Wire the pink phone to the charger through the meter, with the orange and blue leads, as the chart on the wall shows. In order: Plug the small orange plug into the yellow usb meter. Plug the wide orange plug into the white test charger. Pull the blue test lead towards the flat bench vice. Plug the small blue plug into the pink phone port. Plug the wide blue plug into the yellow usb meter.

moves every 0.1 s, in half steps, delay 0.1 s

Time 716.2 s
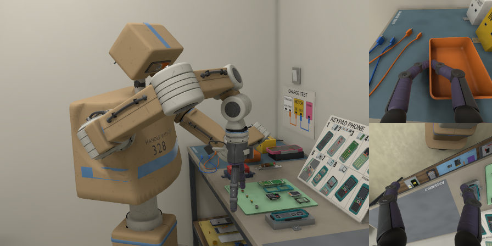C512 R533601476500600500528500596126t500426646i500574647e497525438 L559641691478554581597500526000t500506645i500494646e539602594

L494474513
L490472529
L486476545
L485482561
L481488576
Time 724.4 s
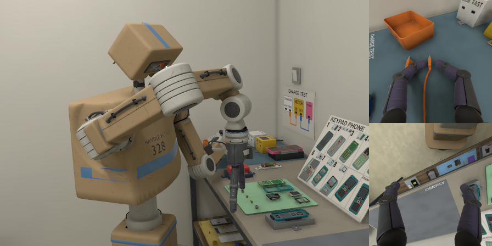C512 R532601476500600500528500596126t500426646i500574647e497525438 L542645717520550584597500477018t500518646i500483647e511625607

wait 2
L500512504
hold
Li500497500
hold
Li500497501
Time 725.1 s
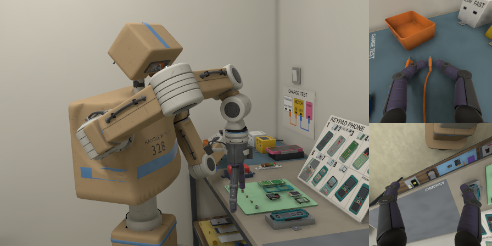C512 R532601476500600500528500596126t500426646i500574647e497525438 L542645718519550584598500479020t500519646i500482646e511625607

hold
Lt500497500i500504499
L498506502t500492497i500512496
L500498502t500489496i500516494
L498498502t500501500i500497501
Lt500506502
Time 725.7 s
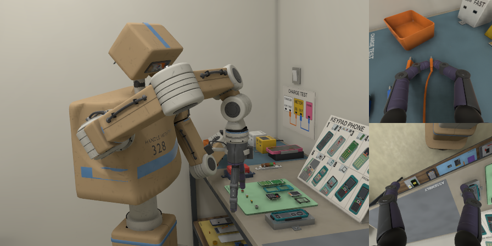C512 R533601476500600500528500596126t500426646i500574647e497525438 L542645718518551584598500479005t500512644i500491643e512625607

Lt500508503i500489504
Lt500506503i500495502
Lt500505502
hold
Lt500500499i500509500
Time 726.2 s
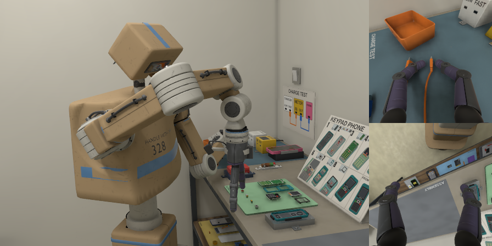C512 R533601476500600500528500596126t500426646i500574647e497525438 L542645718518551584598500479021t500519646i500482647e512625607

Lt500491500i500518495
Lt500486499i500519493
Li500519490
Li500512493
L496500500i500515492
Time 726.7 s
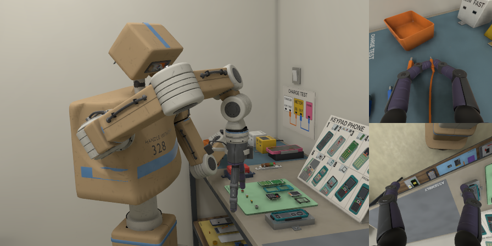C512 R533601476500600500528500596126t500426646i500574647e497525438 L542645718518551584598500479001t500513648i500495643e512625607

Li500518490
Li500520488
Li500522487
Li500523485
Li500524484
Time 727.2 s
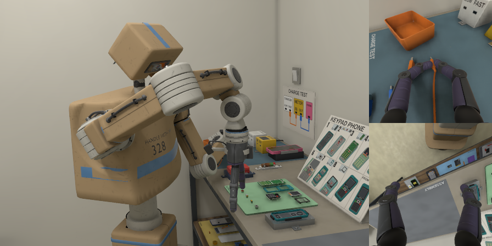C512 R532601476500600500528500596126t500426646i500574647e497525438 L542645718518551584598500479000t500515648i500498642e512625607

hold
hold
L498492498t500482492i500506498
L499482496t500470484i500521488
L499470496502502502500t500465480i500528481
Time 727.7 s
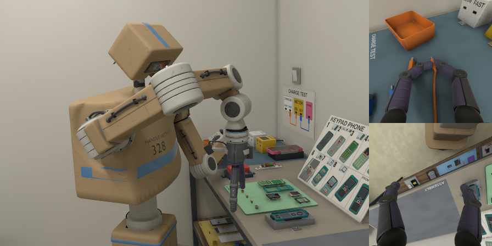C512 R533601476500600500528500596126t500426646i500574647e497525438 L542643718518551584598500479000t500513648i500497643e513625607

L499464496503504504500t500474486i500525484
L499462494508510513500t500481491i500518490
L505462495515518522500t500482491i500517491
L510460497521524529500
L518458498524530533500
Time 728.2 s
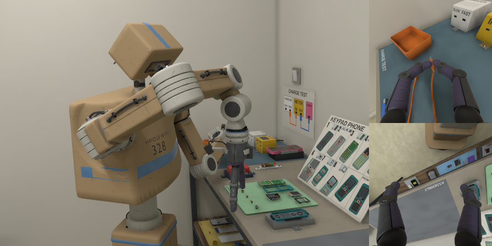C512 R533601476500600500528500596126t500426646i500574647e497525438 L544634717521545586593518467000t500512648i500496644e511625607

L526464501526532535500
L534470506526534535500
L541476511526534535500
L547482512526534535500t500481491i500520489
L551488514528536536500i500520488
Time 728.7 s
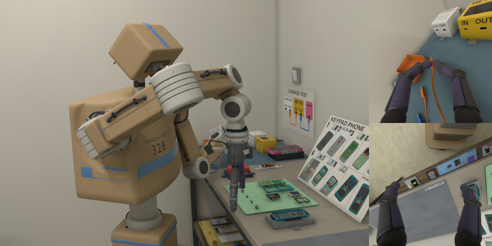C512 R533601476500600500528500596126t500426646i500574647e497525438 L554627719535535587567556451000t500512648i500496644e503628613

L552492517528536536500
L554496517528536534500t500478489i500524485
L554498517526536531500t500475487i500528482
L550502516528538534500t500472484i500531478
L546504516528538534500t500469482i500534474
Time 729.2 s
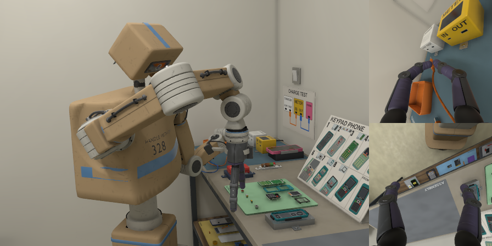C512 R533601476500600500528500596126t500426646i500574647e497525438 L570627724552527581527585454000t500512647i500496643e496628627

L539508513528538532500t500466479i500537470
L533512512529538530500t500467479
L527516509529538530500
L521518507527536529500
L513516506523530525500
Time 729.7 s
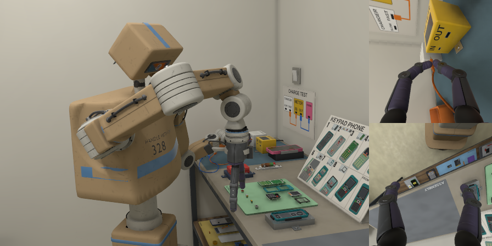C512 R533601476500600500528500596126t500426646i500574647e497525438 L579631726569526567488596476000t500512647i500496643e488623642

L506514503518522518500
L504514500511514511500t500469482i500535474
L502512500505508505500t500475487i500528481
Lt500481491i500522487
Lt500484493i500519490
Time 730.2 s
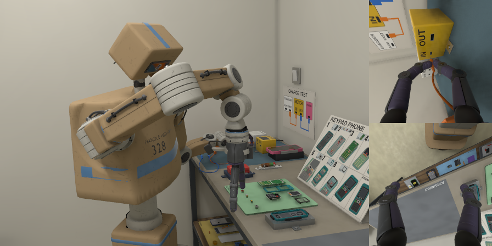C512 R533601476500600500528500596126t500426646i500574647e497525438 L581635727575527561476596487000t500512647i500496643e486621647

Li500519489
hold
hold
hold
hold
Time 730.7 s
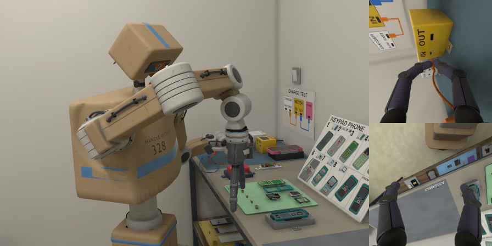C512 R533601476500600500528500596126t500426646i500574647e497525438 L581635727575527561476596487000t500513648i500496643e486621647

hold
hold
hold
L504500499500500502500
L510502497500500504500
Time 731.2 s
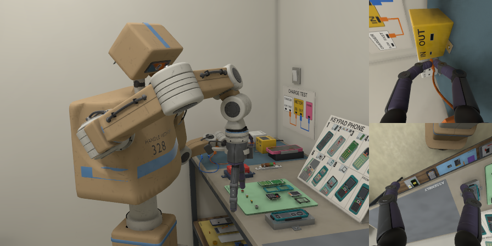C512 R533601476500600500528500596126t500426646i500574647e497525438 L582636727574527561476596487000t500513648i500496643e486621647

L512500497
L510498499
L506498501
L504496500
L502496500i500520488
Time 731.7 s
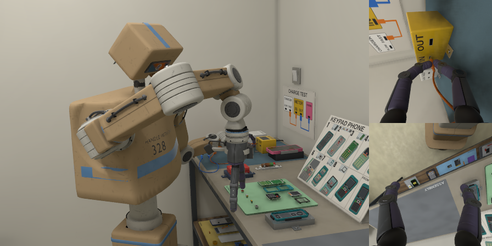C512 R533601476500600500528500596126t500426646i500574647e497525438 L584636727574528561475596487000t500513648i500496643e489620648

L502496502
L501496504t500482492i500522487
L501496504t500478489i500525483
L504496502t500475488i500529480
L506496501t500472485i500532476
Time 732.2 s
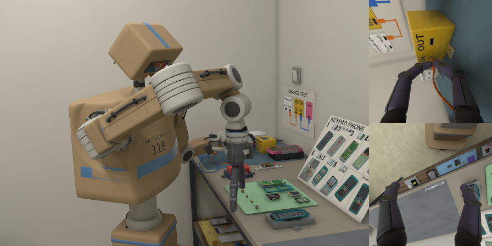C512 R532601476500600500528500596126t500426646i500574647e497525438 L585636728574528561475596487000t500513648i500497642e489620648

L508498501t500469483i500535473
L510498501t500467480i500537468
L512498501i500537469
L512498503i500537470
L514498504
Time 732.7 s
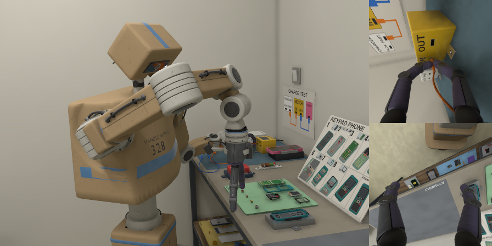C512 R532601476500600500528500596126t500426646i500574647e497525438 L585636728574528561474596487000t500513648i500497642e490619649

L514498504
L516498504t500464477i500534476
L514498504
hold
hold
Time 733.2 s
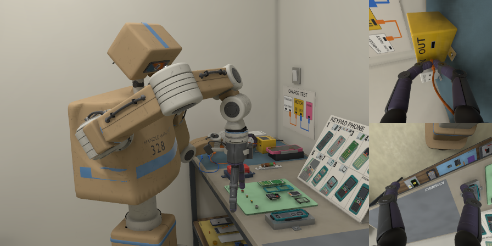C512 R532601476500600500528500596126t500426646i500574647e497525438 L586636728574529561474596486000t500512647i500497642e492619649

L511496505500502498500
hold
hold
hold
hold
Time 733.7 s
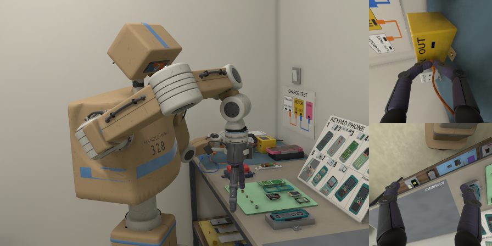C512 R532601476500600500528500596126t500426646i500574647e497525438 L586636728574528561475596486000t500512647i500497642e491619649

hold
hold
hold
hold
hold
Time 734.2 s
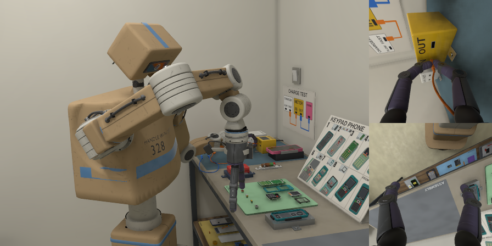C512 R532601476500600500528500596126t500426646i500574647e497525438 L587636728574528561475596486000t500512647i500497642e491619649

L513496506
L515496506
hold
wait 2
L504496502
L492496499
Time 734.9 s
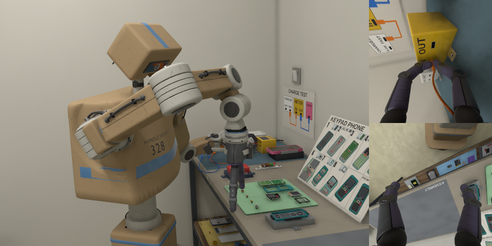C512 R532601476500600500528500596126t500426646i500574647e497525438 L587636728574528561475596486000t500512647i500497642e491619649

L492496499
Lt500466478i500536474
Lt500468480i500532477
Lt500473485i500527484
Lt500479489i500519490
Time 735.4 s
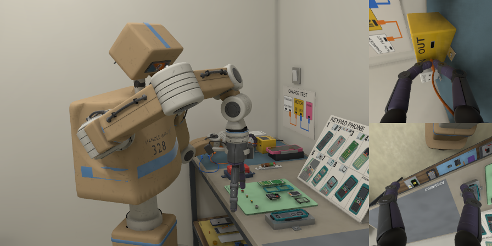C512 R533601476500600500528500596126t500426646i500574647e497525438 L586636728575528561475596487000t500512647i500496643e490619649

Lt500477488i500522488
Lt500481491i500519490
Lt500493497i500507497
L498496500t500501500i500499500
L495496493498500502500t500503499i500497500
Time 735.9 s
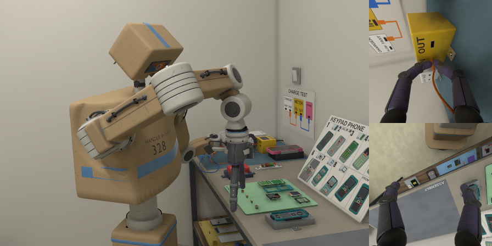C512 R533601476500600500528500596126t500426646i500574647e497525438 L586636728575528561475596487001t500514648i500496643e490619649

L488494486495500505500t500504499i500495500
L481492475493500511500t500508499i500487502
L478486469488498515500t500506499i500487503
L475474471485496510500t500503499
L475464477484490502500t500499500
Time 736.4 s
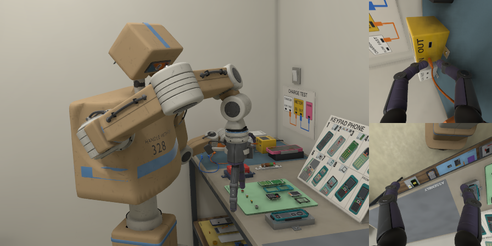C512 R533601476500600500528500596126t500426646i500574647e497525438 L582635722571538559468592479022t500522646i500483645e486621647

L474466485477478489500t500499500
L475472491470466478500t500499500e516514472
L472480495467462474500
L468482496467460474500
L462482495467460474500
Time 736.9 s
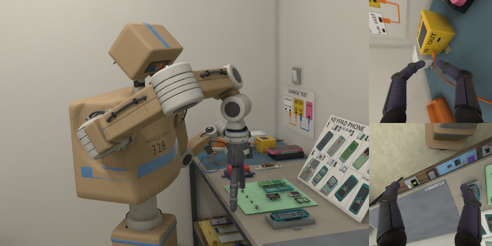C512 R533601476500600500528500596126t500426646i500574647e497525438 L575629720562544565490587451023t500521646i500481646e490624640

L456484495467460474500
L450486494467458474500
L444486495467458474500
L436488492467458474500
L430488493467458474500
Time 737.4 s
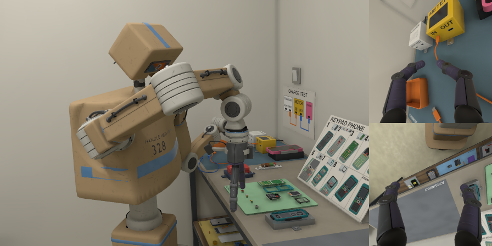C512 R533601476500600500528500596126t500426646i500574647e497525438 L562626718548552571532565431023t500521646i500481646e493627632

L422490494467458474500
L418490494467460474500
L418492494467460474500
L418494496467460474500
L426496499469462476500
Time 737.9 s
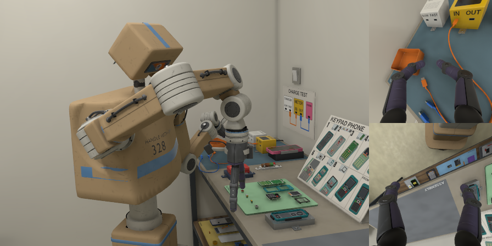C512 R533601476500600500528500596126t500426646i500574647e497525438 L542624716536563569569531435023t500521646i500481646e489627633

L434498500470464480500
L447500502476470483500
L457504503480474485500
L473506503485480488500
L483506504489488493500
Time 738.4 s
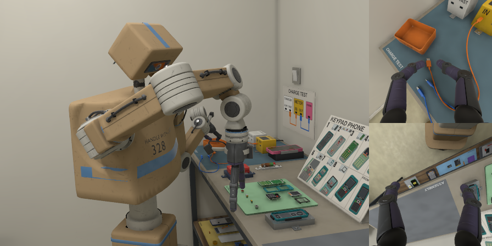C512 R533601476500600500528500596126t500426646i500574647e497525438 L528626715530572563588504454023t500521646i500481646e485626637

hold
hold
hold
Lt500502501i500497501
Lt500515504i500484504
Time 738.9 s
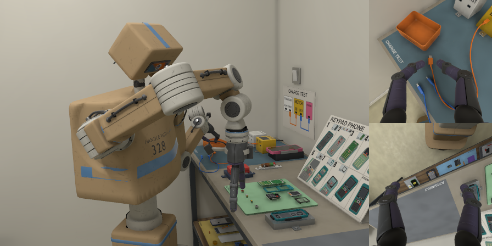C512 R533601476500600500528500596126t500426646i500574647e497525438 L527627716530573561590500456024t500521646i500480646e485625637

Lt500534505i500465505
Lt500542500i500455500
Lt500535496i500461496
Lt500522495
Lt500512497
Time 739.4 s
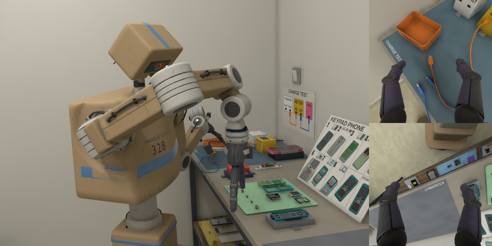C512 R533601476500600500528500596126t500426646i500574647e497525438 L527627716530573561590500456124t500570647i500430648e485625637

hold
hold
L496500498500498500500t500487500i500511500
L496502498498498500500
L495502495t500489499i500511499
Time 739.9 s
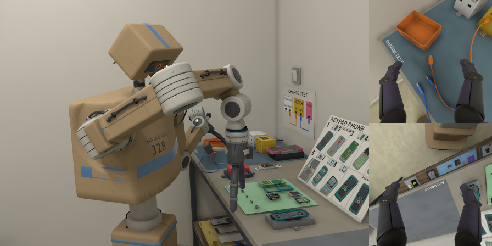C512 R533601476500600500528500596126t500426646i500574647e497525438 L527627715529574561590500457113t500565647i500436647e484625637

L497500496498500502500t500493499i500510499
L497500496498500502500t500494500i500511500
L496502498t500494500i500512500
L497502496498500500500t500494500i500512499
L497502496496500501500t500493500i500512495
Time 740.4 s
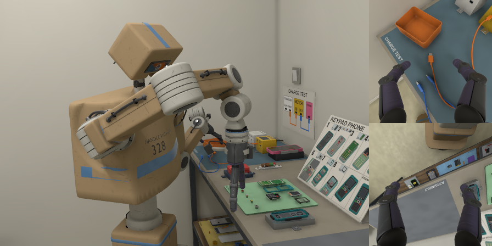C512 R533601476500600500528500596126t500426646i500574647e497525438 L526628715528575560590500457086t500555646i500452646e484625637

L496502498t500492500i500512489
L496502498498498502500t500492500i500513486
L496502498498498502500t500492496i500511489
L496502498496500501500t500492493i500510494
L496502498t500492490i500509498
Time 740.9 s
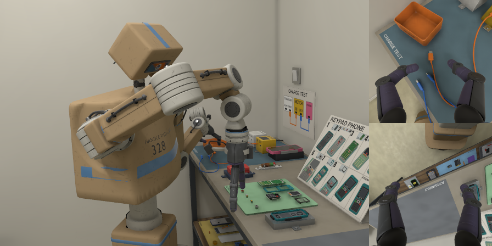C512 R533601476500600500528500596126t500426646i500574647e497525438 L526630714526577557591500458053t500542642i500471631e482625638

L496502498498500500500t500488488i500506500
L496504498496498501500t500490491i500505500
L496504498t500492495
L496502498498500502500t500495498
L498502498498500502500t500495500
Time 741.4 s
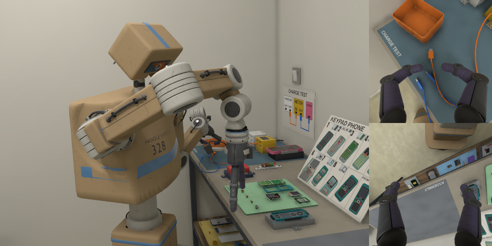C512 R533601476500600500528500596126t500426646i500574647e497525438 L526632714525579555591500458032t500527630i500479631e482625639

L498502498t500494500
L496502498496500500500
L496502498496500500500
L498502500498498502500
L498502500498498502500
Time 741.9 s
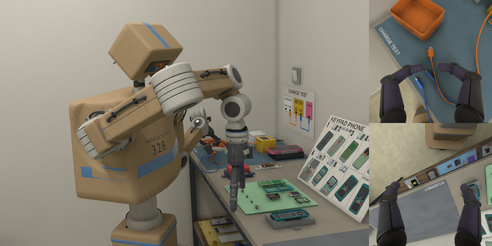C512 R533601476500600500528500596126t500426646i500574647e497525438 L526633713524581553591500459026t500522630i500479631e482625639

L496502500498500502500
L496502498498500500500
L498504498498500500500
L498504500498500502500
L498502500498500502500
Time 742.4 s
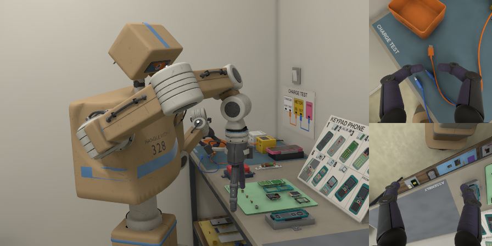C512 R533601476500600500528500596126t500426646i500574647e497525438 L525635713523582552591500459026t500522630i500479631e482624640

L498502500
L498502498498498500500
L496502498
L496502500498500500500
L498504500
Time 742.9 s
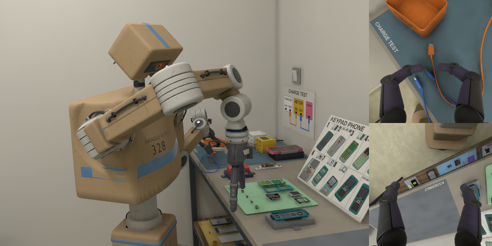C512 R533601476500600500528500596126t500426646i500574647e497525438 L525636713522583550592500460026t500522630i500479631e483624640

L498504500498500502500
L498504500
L498502500
hold
hold
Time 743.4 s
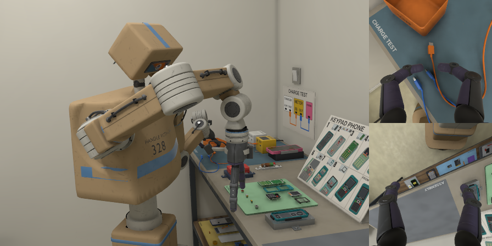C512 R533601476500600500528500596126t500426646i500574647e497525438 L525638713521584549592500460026t500522630i500479631e483625639

hold
L501508508
L506520519
L511526526
L513528528
L511526528
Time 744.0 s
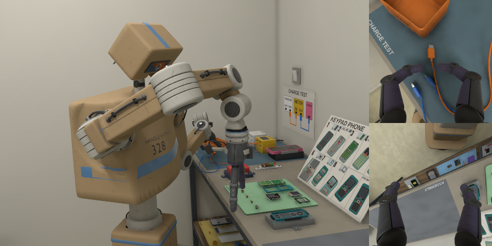C512 R533601476500600500528500596126t500426646i500574647e497525438 L527643718522584549592500460026t500522630i500479631e491625638

L507522521
L504516515
L503510510
hold
hold
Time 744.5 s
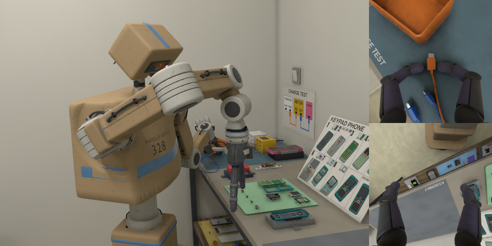C512 R533601476500600500528500596126t500426646i500574647e497525438 L529648723522584549592500460025t500521630i500480630e497624637

Li500499501
hold
Lt500501501
hold
Lt500496501i500504501
hold
Li500505500
Lt500497500i500505500
